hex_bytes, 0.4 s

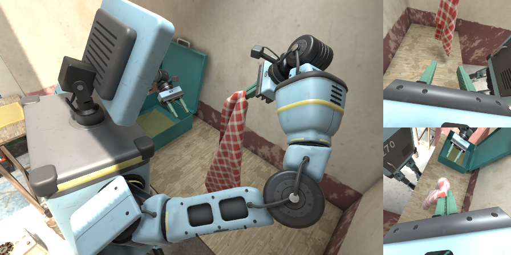R 174 338 535, -43 79 44, 22 -38 90, 2. L -37 572 742, 51 53 -68, -80 0 -60, 49. Base. Camera 924, 1 66 75, 100 -2 0

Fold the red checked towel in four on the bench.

7F280281881A7D4B1BFFF8008008008008008008CE800800800
